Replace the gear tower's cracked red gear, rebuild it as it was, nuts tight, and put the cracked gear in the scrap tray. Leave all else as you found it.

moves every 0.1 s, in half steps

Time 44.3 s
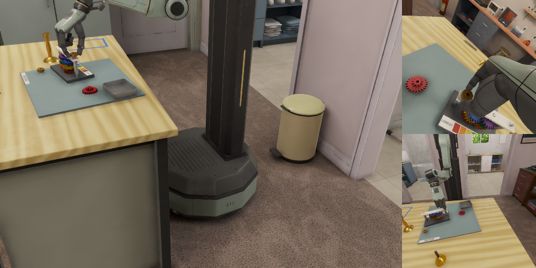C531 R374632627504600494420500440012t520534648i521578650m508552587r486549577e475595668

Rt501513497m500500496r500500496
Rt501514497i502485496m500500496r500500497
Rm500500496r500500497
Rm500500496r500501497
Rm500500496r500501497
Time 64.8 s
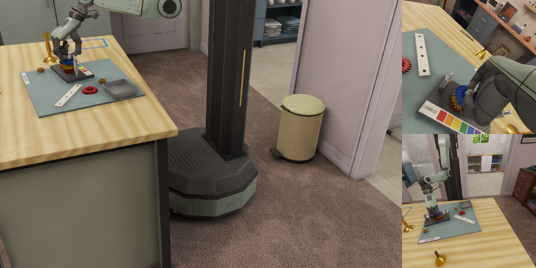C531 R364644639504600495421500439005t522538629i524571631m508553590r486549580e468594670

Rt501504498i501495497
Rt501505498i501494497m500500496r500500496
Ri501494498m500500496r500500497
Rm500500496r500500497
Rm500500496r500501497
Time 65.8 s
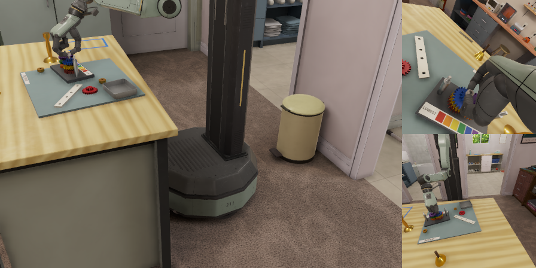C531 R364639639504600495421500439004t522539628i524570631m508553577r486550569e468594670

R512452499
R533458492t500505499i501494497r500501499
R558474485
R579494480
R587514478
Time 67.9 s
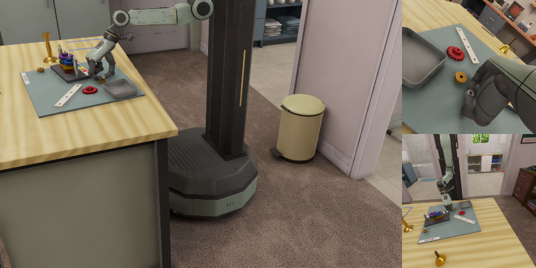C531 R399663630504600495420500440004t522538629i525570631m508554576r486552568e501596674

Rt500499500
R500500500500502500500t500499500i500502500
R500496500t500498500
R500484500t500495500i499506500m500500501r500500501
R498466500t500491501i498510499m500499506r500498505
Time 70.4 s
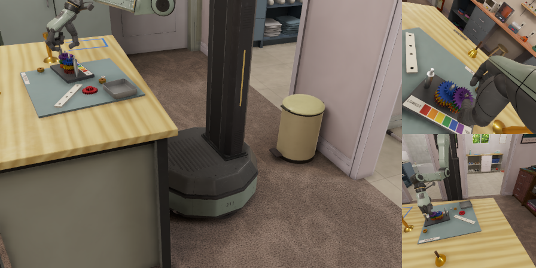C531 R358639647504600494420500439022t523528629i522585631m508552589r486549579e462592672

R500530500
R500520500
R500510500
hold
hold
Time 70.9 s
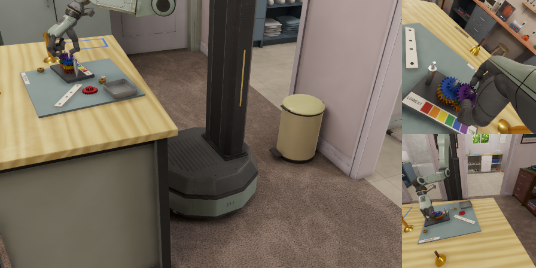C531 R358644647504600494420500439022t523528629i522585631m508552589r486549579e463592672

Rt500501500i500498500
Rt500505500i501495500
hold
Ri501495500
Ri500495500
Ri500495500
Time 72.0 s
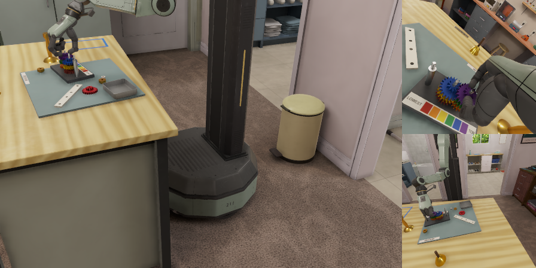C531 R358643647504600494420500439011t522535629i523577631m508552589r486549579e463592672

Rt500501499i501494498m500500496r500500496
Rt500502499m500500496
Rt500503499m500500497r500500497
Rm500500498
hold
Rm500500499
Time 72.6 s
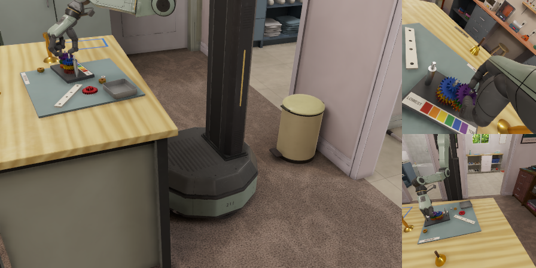C531 R358643647504600494420500439010t523535629i524576631m508553584r486549574e463592672

R500498500
R500488500
R500472500
R502452500i501495498m500500499r500501499
R501440496t500504498i501494498m500500497r500501497
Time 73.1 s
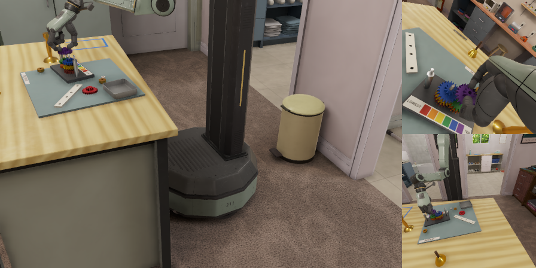C531 R358638647504600494420500440010t523535629i524576631m508553583r486549574e462592672

R501448473t500503498m500500496
R501462448t500504498r500501497
R501482421t500503498m500501497r500501497
R502498401t500504498m500501497r500501497
R505516396t500503498
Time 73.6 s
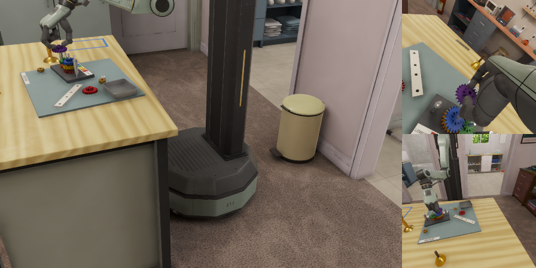C531 R359630627504600495420500439010t523535629i524575631m508554577r486551569e460591667

R506532400t500504498
R504548408t500505498i501493497r500501499
R502562417
R502580434t500507497i501492496m500500499
R502590452i502491496
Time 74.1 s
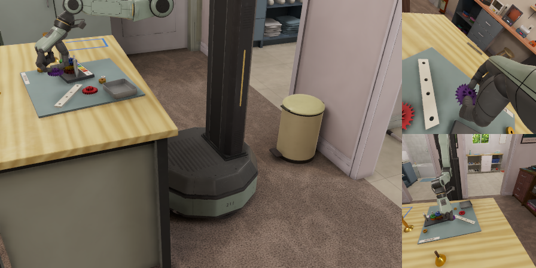C531 R359644606505600495420501439010t522535629i524575631m508554576r486552568e459590660

R503582472t501509496i502490496
R501564489
R500544498
R499528502500502502500
R500514502t500507497i501491496
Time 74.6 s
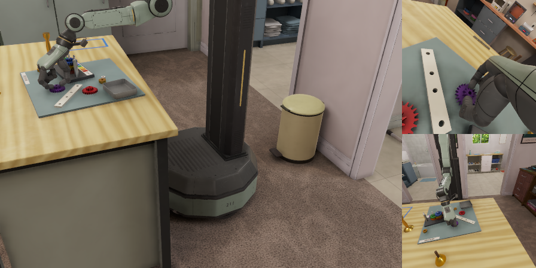C531 R360660602504600495420500440010t523535629i524575631m508554576r486552568e457589658

Rt500504498i500494498m500501500r500500499
Rt500505497i501493497
Rt501506497
R500500500t501507497i502491496
hold
hold
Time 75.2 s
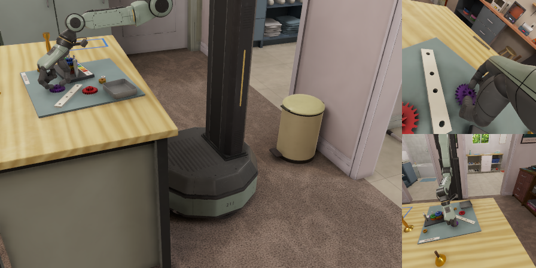C531 R360660602504600495420500440011t523535629i524575631m508554576r486552567e458590658

hold
R500502502t500506497i501493497
R500504502500498500500t500503499i500497499
R500504502t500499500i500501500
R500500502
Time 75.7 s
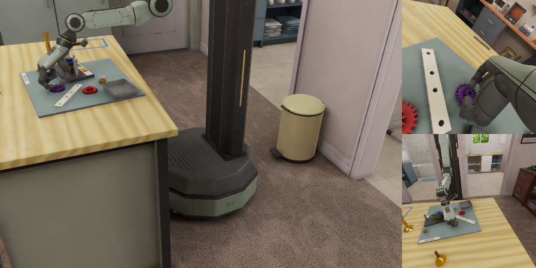C531 R360660602504600495421500439011t523534629i524576631m508554576r486552567e457589658

R500484502500502500500t500498500i500501500
R500464502500500500500i500501500
R501438504500494500500t500497500i500503500m500500501r500499501
R501422514500490500500t500495500i499507500m500499506r500498506
R503418530500488500500t500493500i499508499m500498509r500497509
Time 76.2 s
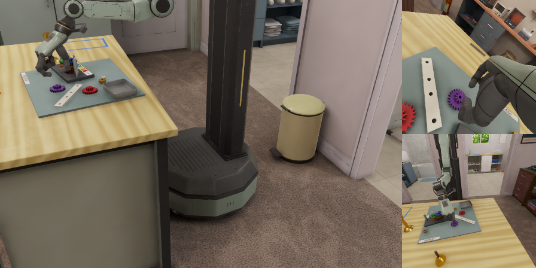C531 R360647604504600495423500437017t523531629i524579631m508554577r486551568e459590659

R506424548500486498500t500496500m500498509r500498509
R508436566500486498500m500500507r500499506
R509450578500486498500m500500505r500500504
R509468586501486498500
R510482588501486498500
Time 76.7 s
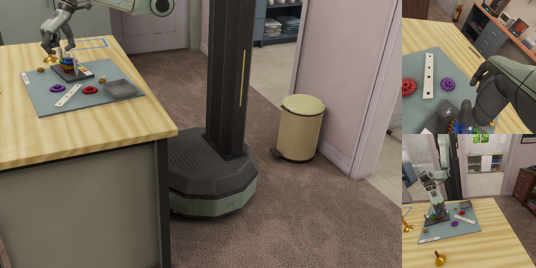C531 R362632622504600495431500427023t523527629i523585630m508552589r486549579e460591666

R509498584500486498500m500500501r500500501
R508512574500488498500
R506520550501492498500
R504520524502496500500
R502512508502498500500
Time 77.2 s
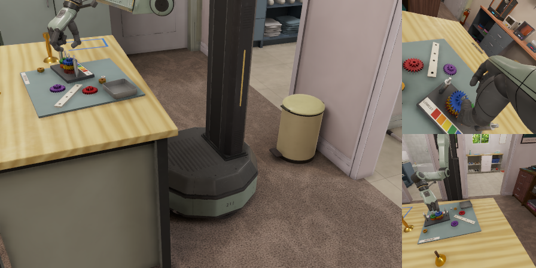C531 R364635638505600496438500421023t523527629i523585630m508552590r486549580e461592671

hold
hold
hold
R500500500500494500500
R500502500500486500500
R498504500500476500500
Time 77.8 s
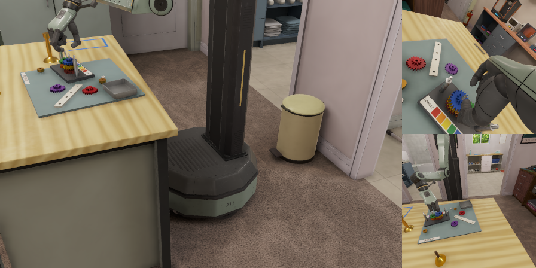C531 R364635639506600496443500418023t523527629i523585630m508552590r486549580e459591671

R498504500500468500500
R498504499500464500500
R498510499500466500500
R500530500500478498500
R500548500500490498500
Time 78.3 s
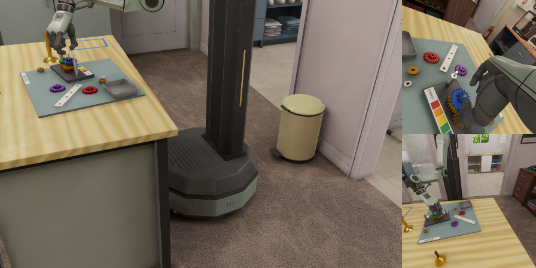C531 R364637639506600498467500405023t523527629i523585630m508552590r486549580e451588671

R500546500
R500530500
R500514500
R502504500500500502500
hold
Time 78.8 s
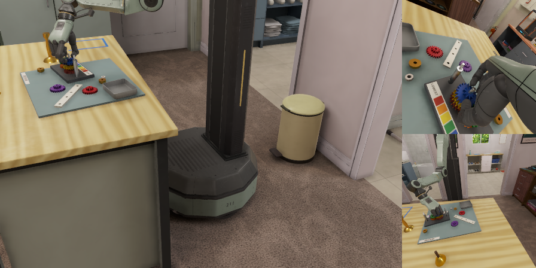C531 R364646639507600498470500405023t523527629i523585630m508552590r486549580e450588671

hold
Rt500502500i500498500
Rt500505500i500495500
hold
Ri500495500
Rt500502499i501495500
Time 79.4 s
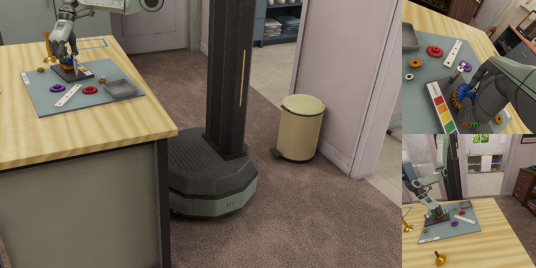C531 R364646639506600498470500405016t523531629i523580630m508552590r486549580e451588671

Rt500502500i501495500
Rt500502500i501495500
Rt500503500i500498500
Rt500499500i500499500
Rt500502498i500497498m500500499r500500499
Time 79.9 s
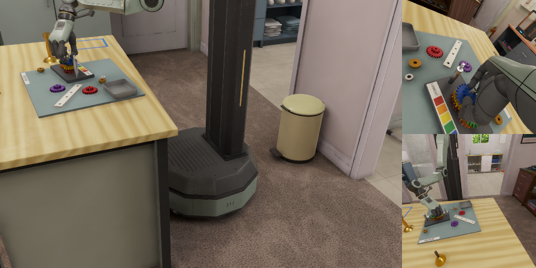C531 R364646639506600498470500405012t523534629i524576631m508552590r486549580e451588671

Rt500505498i501493497m500499496r500500496
Rt500508497i501491496
Rm500500496r500500496
Rm500500496r500500497
Rt500504499i501494498m500500496r500500497
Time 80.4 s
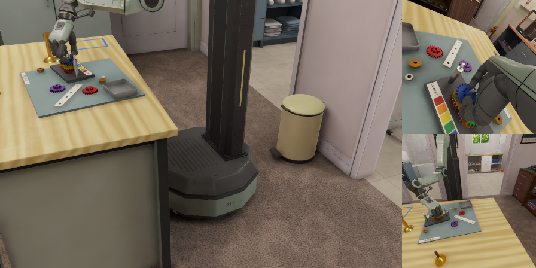C531 R364646639506600498470500405010t523535628i523576631m508552584r486549575e451588671

Rt500502499m500500496r500501497
Rm500500496r500501497
R500498500t499504498i501493497m500500496r500501497
R500484500t500505498i502492497r500501497
R500464500t499503499i501494498m500501497r500501497
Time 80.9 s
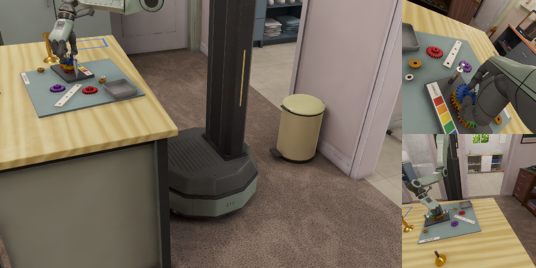C531 R364645639507600498470500405010t523535629i523576631m508552578r486550570e451588671

R500440500r500501498
R503430503m500502499
R521448511500506500500i501494497
R546476519500512498500t500504498m500501500
R571506529500516498500t500505497i501493496
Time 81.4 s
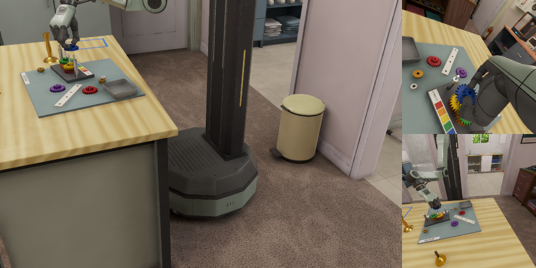C531 R369631641506600498465500406011t523534629i523576631m508554577r486551568e456590672

R587530536500520498500t500506497i502492496
R592548537500522500500t500507497i502491496m500500499r500501499
R585558536500522500500t500508496i502490495
R574570531500522498500
R562580526501520498500
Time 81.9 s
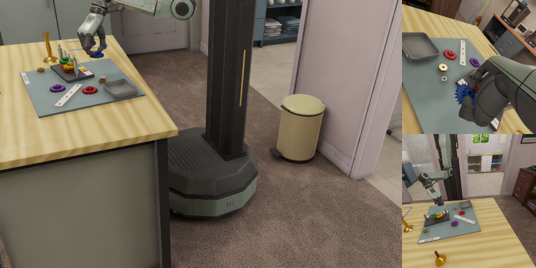C531 R390642650505600496449499414011t523534629i524576631m508554576r486552567e485596672

R542576518502516500500t499507497i501491496
R521564509500514500500
R507546502t500508496i502490495
R502526500
R500512500502500501500t499507497i501491496
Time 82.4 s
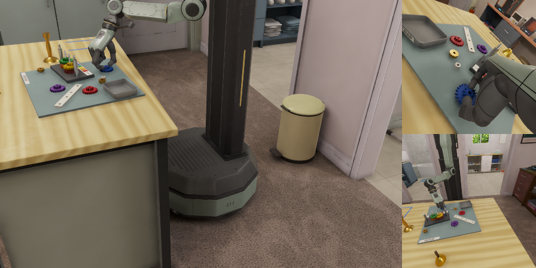C531 R398660653506600495439500421011t523535629i524576631m508554576r486552567e494596671

Rt499504498i501494497
Rt498503498
Ri501495498
Rt499502499i501496498
Rt500501500i500498500
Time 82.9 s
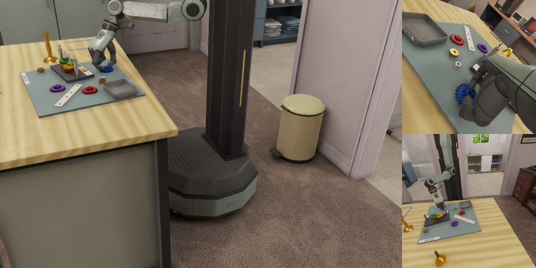C531 R398660653505600496439500421011t523535629i523576631m508554576r486552567e494596671

Rt500499500i499500500
R500500500i500501500
R500496500t500498500
R500480500i500502500
R498460499500498500500t500497500i499505500m500499503r500499503
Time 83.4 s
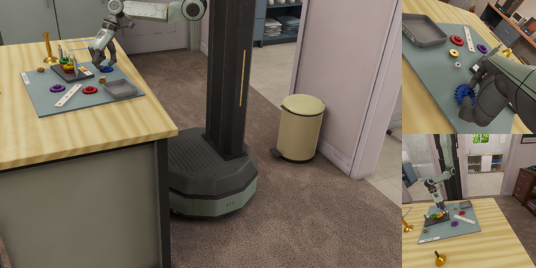C531 R398659653505600496439500421013t523533629i523577631m508554576r486552567e495596671

R481438497500492500500t500494500i499507499m500499507r500499506
R459420494500484500500i499507499m500500508r500499506
R434422490500480498500t499497500m500500507r500499506
R414434487500478498500m500500507r500499506
R403446485500476498500r500498505
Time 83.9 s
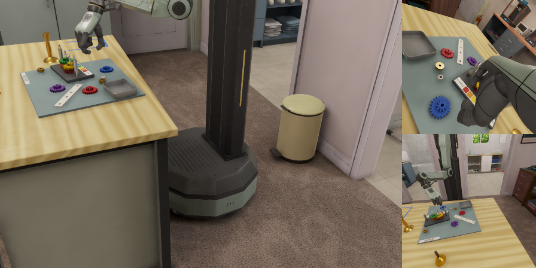C531 R387641651506600497449500414023t523527629i522585630m508553584r486550575e476595673

R399458484500478500500m500499504r500498504
R399470484498480500500
R406484487498480500500m500500501
R434500490500486500500
R464512495500492502500
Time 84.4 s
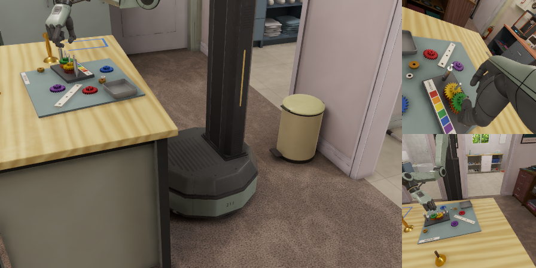C531 R360633647508600498468501405022t522527629i522585630m508552589r486548579e446585674

R487512497
hold
hold
hold
R500516502
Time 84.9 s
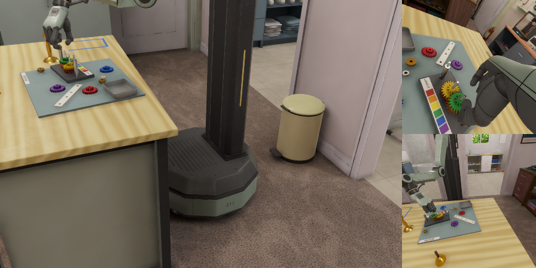C531 R358635647506600498470500405022t522527629i522585630m508553590r486548580e444584674

R500532502
R500548500
R500556500
R500548500
R500530500
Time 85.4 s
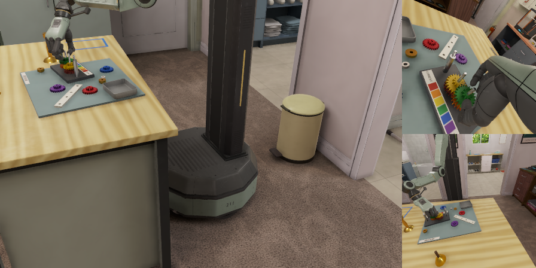C531 R358647647507600498470500405022t522527629i522585630m508553590r486548580e444584674

R500512500
hold
hold
Rt500504500i500497500
Rt500505500i500495500
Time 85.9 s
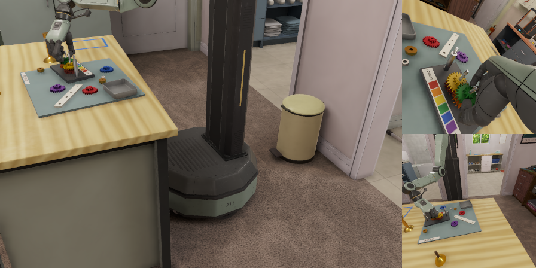C531 R358648647506600498469500405022t522528629i522585630m508553590r486548580e444585674

hold
Ri500495500
Ri500495500
Rt500501500i501495500
Rt500502500i501495500
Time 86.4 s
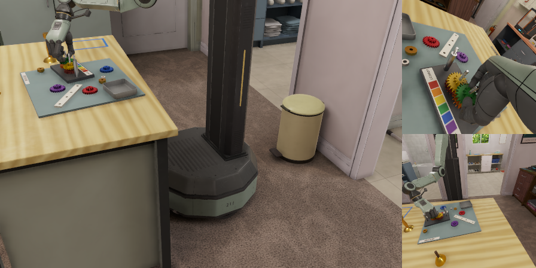C531 R358648647506600498469500405013t522533629i523577631m508553590r486548580e444585674

Rt500503500i500495500
Rt500504500i500500499
Rt500501499i500498499
Rt501504498i501495497m500500498r500501498
R500502500t501506496i502491496m500499496r500500496
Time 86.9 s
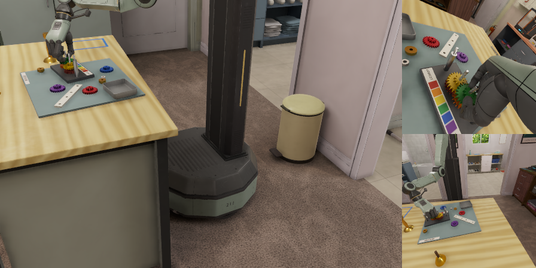C531 R358648647506600498469500405011t522534629i523576631m508553589r486549579e444585674

Rt501508497i502490496
Rm500500496r500500496
Rm500500496r500500497
Rm500500496r500500497
Rm500500496r500501497
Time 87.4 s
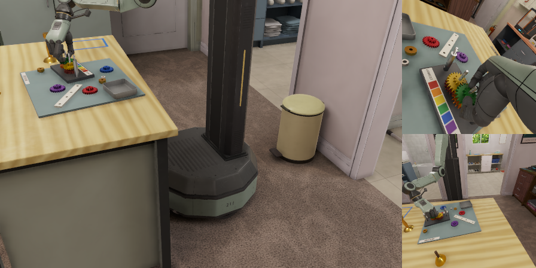C531 R358648647506600498469500405011t523534629i524576631m508552582r486548573e444584674

R502496500
R502488500m500500496r500501497
R500470500
R500452502m500501497r500501497
R500440502
